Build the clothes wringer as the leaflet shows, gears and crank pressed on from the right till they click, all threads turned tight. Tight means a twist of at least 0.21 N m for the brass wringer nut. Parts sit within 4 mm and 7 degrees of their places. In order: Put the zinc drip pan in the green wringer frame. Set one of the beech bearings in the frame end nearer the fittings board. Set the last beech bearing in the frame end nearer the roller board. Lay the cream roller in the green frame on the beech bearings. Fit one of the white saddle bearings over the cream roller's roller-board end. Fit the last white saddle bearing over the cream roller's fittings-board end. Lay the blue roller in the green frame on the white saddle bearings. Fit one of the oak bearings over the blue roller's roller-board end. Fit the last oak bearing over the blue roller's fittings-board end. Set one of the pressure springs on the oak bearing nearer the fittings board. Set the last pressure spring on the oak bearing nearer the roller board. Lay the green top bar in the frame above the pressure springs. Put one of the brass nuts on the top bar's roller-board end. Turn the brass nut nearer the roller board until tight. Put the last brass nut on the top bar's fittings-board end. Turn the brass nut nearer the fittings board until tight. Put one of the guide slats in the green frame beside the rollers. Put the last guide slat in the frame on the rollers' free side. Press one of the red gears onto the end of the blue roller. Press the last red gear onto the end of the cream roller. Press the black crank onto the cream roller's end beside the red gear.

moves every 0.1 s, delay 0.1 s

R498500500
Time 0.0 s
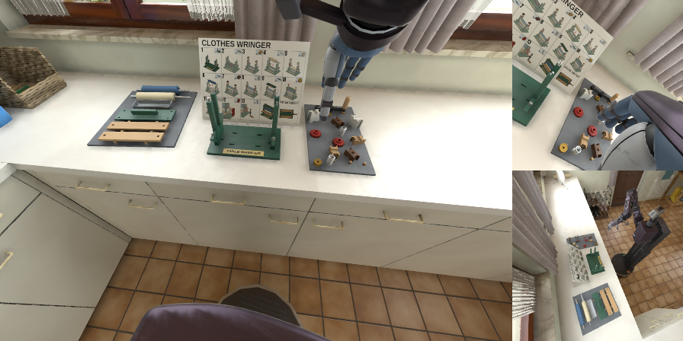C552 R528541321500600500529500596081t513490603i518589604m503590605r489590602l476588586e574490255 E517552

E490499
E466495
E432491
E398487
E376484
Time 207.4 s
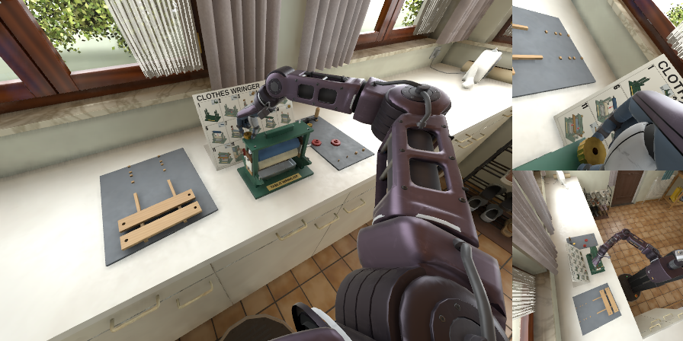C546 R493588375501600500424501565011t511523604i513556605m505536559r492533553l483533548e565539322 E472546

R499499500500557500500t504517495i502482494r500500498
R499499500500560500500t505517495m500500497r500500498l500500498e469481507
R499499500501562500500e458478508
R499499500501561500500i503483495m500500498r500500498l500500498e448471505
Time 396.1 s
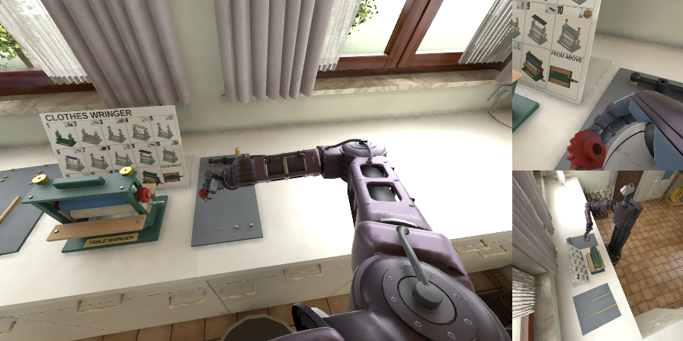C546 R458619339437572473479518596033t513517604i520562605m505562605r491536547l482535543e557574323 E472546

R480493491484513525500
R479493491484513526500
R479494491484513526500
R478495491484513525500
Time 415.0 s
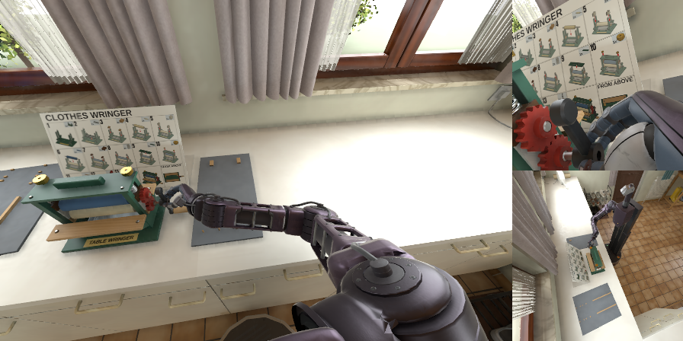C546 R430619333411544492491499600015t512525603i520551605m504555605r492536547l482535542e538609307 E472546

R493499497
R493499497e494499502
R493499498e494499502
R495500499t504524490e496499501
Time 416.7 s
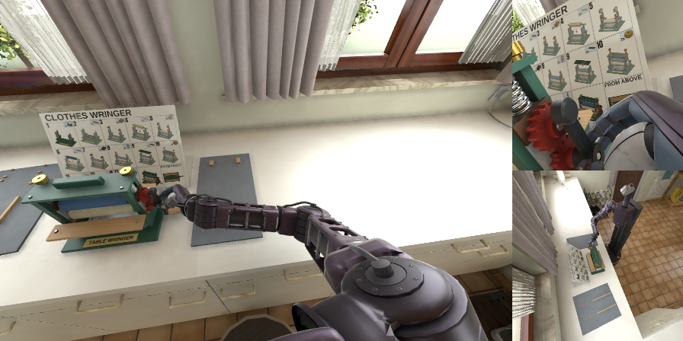C546 R426619332411544492491499600015t512525604i520550604m504554605r492536547l482535542e534609307 E472546

hold
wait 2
Rt502513496i499495498m500491496
Rt500501500i500500501m500499500
Rt500498500i500502500m500502500
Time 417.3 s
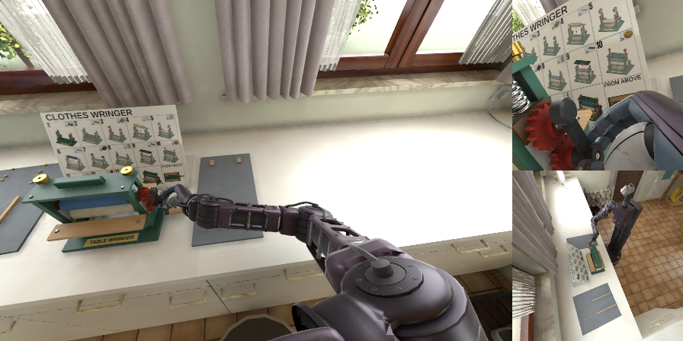C546 R427619332411544492491499600016t513525604i520551605m504555605r492536547l482535542e536609307 E472546

Rt500496500i500504500m500504500
R501500499t500490500i500512500m500510500r500500501l500500501
Rt500489500i500512500m500511500r500498505l501497503
Rt500493500m501506500r500499504l500499503
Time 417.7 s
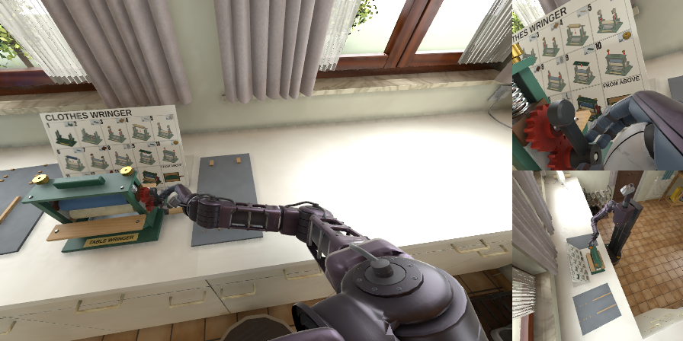C546 R428619332410544492491499600031t512518604i520559605m504562605r492536547l482535543e536609307 E472546

Rr500498504l500498505
Ri500502500r500500504
Rr500500504l501499503
R507496500
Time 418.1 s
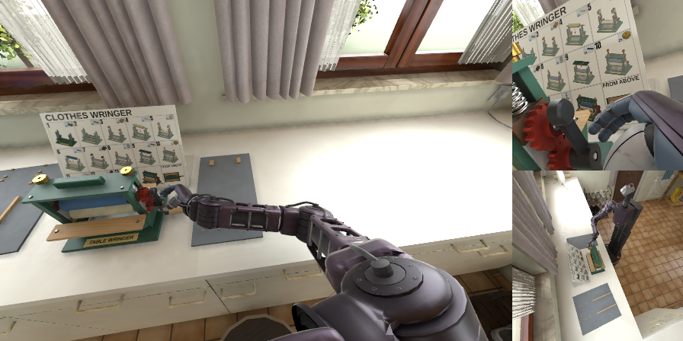C546 R428619332411544492491499600040t512513604i520565605m505566605r492534553l482533548e536609307 E472546

R519490501r500500502l500500501
R530481502l500500501e531487508
R535471502e534481511
R532460501e531475515
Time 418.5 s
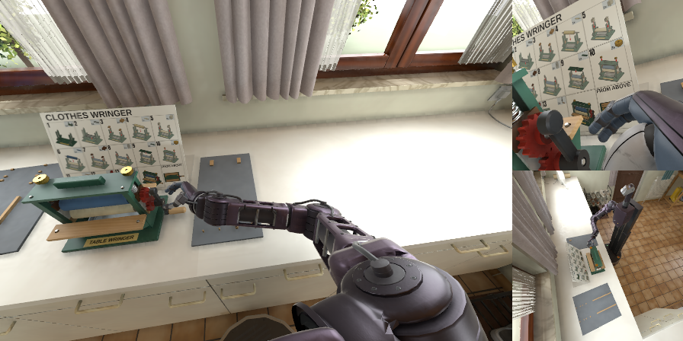C546 R436614333411544492491499600040t512513604i520566605m505566605r492534555l482532550e545605309 E472546

R525452500e523473517
R517452500e514473516
R511461500e509478513
R506475500e506485508
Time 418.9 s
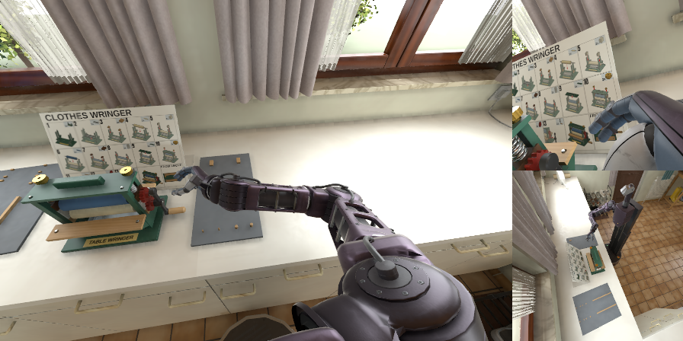C546 R445597334411544492491499600040t512513604i520566605m505566605r492534556l482532550e552595315 E472546

R503488499e503493504
Re502498501
hold
hold
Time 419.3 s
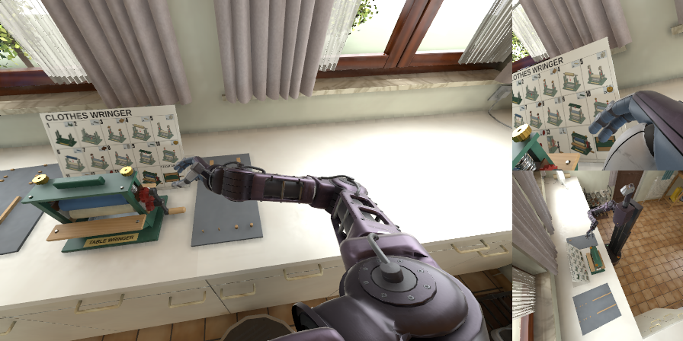C546 R447592334411544492491499600040t512513604i520566605m505566605r492534556l482532550e552593316 E472546

hold
hold
hold
hold
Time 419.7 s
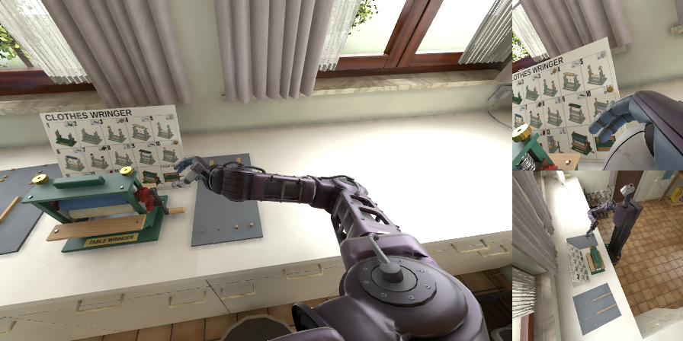C546 R447592334411544492491499600040t512513604i520566605m505566605r492534556l482532550e552593316 E472546

hold
hold
hold
hold
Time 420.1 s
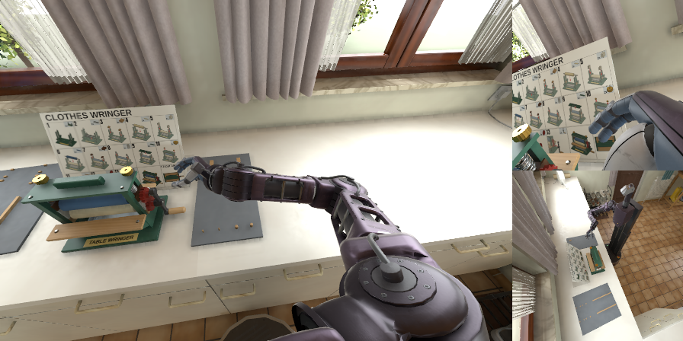C546 R447592334411544492491499600040t512513604i520566605m505566605r492534556l482532550e552593316 E472546

done
